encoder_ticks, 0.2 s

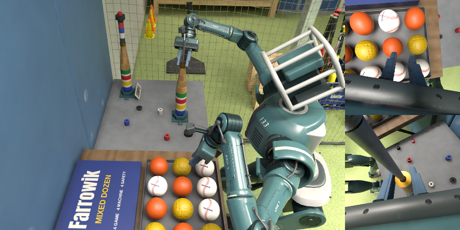R joints 123 60 -104 77 -36 89 -62, 483 -272 335, 4 70 -71, 100 -6 -1, 30. L joints 110 69 -66 133 104 -103 58, 345 249 294, 42 -6 -91, -13 -99 0, 24. Torso joints 200. Base. Camera 305 870 1030, 14 -74 -66, -98 -21 2
3444,2725,870,2927,1639,3060,1342,30,3300,2835,1302,3556,3232,877,2711,24,200,0,0,2048

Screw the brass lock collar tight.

3523,2823,840,3118,1490,2871,1672,25,3300,2835,1301,3555,3232,877,2711,24,200,0,0,2048
